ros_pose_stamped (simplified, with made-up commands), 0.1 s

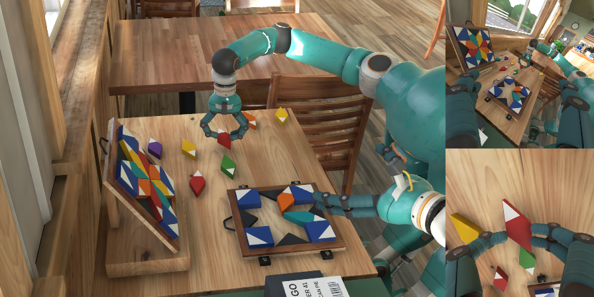R 523 -319 40, 0 1 -100, -93 35 0, 33, tips 0 -27 129, 12 24 130, -12 24 130. L 490 251 298, 20 -96 -21, -90 -26 35, 126, tips 0 75 145, 12 -74 147, -12 -74 147. Base. Camera 925 829 801, -27 -79 -55, -95 32 1
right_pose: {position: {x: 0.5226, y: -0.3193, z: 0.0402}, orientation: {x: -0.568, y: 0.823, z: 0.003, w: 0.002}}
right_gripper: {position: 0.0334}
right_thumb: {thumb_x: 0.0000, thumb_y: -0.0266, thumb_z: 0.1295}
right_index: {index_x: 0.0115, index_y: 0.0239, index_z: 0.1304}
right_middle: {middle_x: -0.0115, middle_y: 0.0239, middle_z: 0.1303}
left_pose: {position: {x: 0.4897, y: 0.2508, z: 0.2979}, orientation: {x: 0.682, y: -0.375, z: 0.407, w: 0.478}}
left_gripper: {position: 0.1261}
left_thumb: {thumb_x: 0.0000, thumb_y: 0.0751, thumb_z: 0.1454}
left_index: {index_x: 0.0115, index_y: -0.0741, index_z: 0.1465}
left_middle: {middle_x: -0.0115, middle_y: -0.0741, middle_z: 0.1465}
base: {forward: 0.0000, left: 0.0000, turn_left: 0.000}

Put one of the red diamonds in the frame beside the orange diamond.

right_pose: {position: {x: 0.5194, y: -0.2693, z: 0.0512}, orientation: {x: -0.581, y: 0.814, z: 0.003, w: 0.002}}
right_gripper: {position: 0.0186}
right_thumb: {thumb_x: 0.0000, thumb_y: -0.0211, thumb_z: 0.1274}
right_index: {index_x: 0.0115, index_y: 0.0204, index_z: 0.1292}
right_middle: {middle_x: -0.0115, middle_y: 0.0194, middle_z: 0.1292}
left_pose: {position: {x: 0.4899, y: 0.2511, z: 0.2977}, orientation: {x: 0.682, y: -0.375, z: 0.407, w: 0.478}}
base: {forward: 0.0000, left: 0.0001, turn_left: 0.000}
